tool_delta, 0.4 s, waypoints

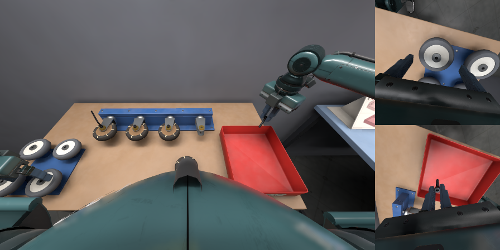R 303 347 333, 0 100 0, 50 0 -87, 12. L -534 437 136, 1 100 1, -100 1 -1, 110. Base. Head 0 50. Camera 548, 0 77 64, 100 0 0

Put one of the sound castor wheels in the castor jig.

R500500500500500500488 L502498554500500500500 B500500500 E501500
